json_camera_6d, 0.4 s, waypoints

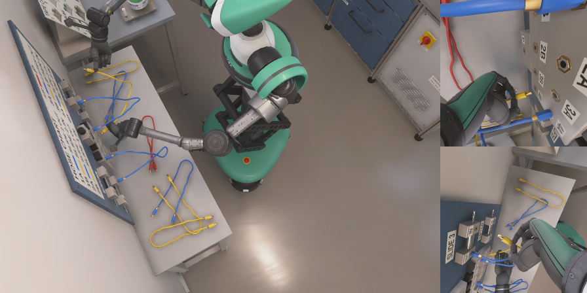R -490 -291 1348, -6 99 16, -25 -17 95, 0, tips 16 39 107, 19 55 109, 7 46 63, -11 43 55, -22 42 51. L -473 -86 1435, -82 -41 40, -17 -49 -85, 0, tips 18 -36 106, 20 -53 108, 7 -46 62, -10 -44 56, -23 -42 51. Base. Camera 2209, -2 -36 -93
{"right": {"position": [-0.490, -0.291, 1.348], "rotation": [-0.966, -0.021, -0.259, -0.252, -0.170, 0.953], "gripper": 0.000, "thumb": [0.016, 0.039, 0.107], "index": [0.019, 0.055, 0.109], "middle": [0.007, 0.046, 0.063], "ring": [-0.011, 0.043, 0.055], "little": [-0.022, 0.042, 0.051]}, "left": {"position": [-0.473, -0.086, 1.435], "rotation": [-0.552, 0.764, -0.334, -0.169, -0.494, -0.853], "gripper": 0.000, "thumb": [0.018, -0.036, 0.106], "index": [0.020, -0.053, 0.108], "middle": [0.007, -0.046, 0.062], "ring": [-0.010, -0.044, 0.056], "little": [-0.023, -0.042, 0.051]}, "base": [0.000, 0.000, 0.000]}

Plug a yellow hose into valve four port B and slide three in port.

{"right": {"position": [-0.490, -0.292, 1.348], "rotation": [-0.966, -0.021, -0.259, -0.252, -0.169, 0.953], "gripper": 0.000, "thumb": [0.019, 0.051, 0.100], "index": [0.021, 0.043, 0.101], "middle": [0.007, 0.046, 0.063], "ring": [-0.010, 0.044, 0.055], "little": [-0.022, 0.042, 0.051]}, "left": {"position": [-0.481, -0.087, 1.441], "rotation": [-0.483, 0.842, -0.240, -0.294, -0.414, -0.861], "gripper": 0.000, "thumb": [0.019, -0.048, 0.101], "index": [0.021, -0.042, 0.101], "middle": [0.007, -0.046, 0.062], "ring": [-0.011, -0.044, 0.056], "little": [-0.022, -0.042, 0.051]}, "base": [0.000, 0.000, 0.000]}
